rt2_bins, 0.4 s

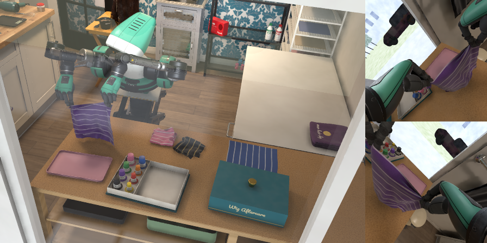R 647 -148 1027, 0 0 -100, 98 19 0, 0, tips 17 43 125, 25 49 125, 8 51 126, -10 43 56, -22 42 51. L 653 48 1065, -1 0 -100, -96 26 1, 0, tips 13 -45 125, 25 -47 125, 4 -49 126, -10 -43 56, -22 -42 51. Base. Camera 1950 592 1993, -80 -12 -59, -19 98 7

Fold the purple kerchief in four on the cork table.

0 149 103 130 128 128 128 255 128 128 128 128 128 128 128 128 128 128 128 128 128 128 128 149 105 129 128 128 128 255 128 128 128 128 128 128 128 128 128 128 128 128 128 128 128 128 128 128
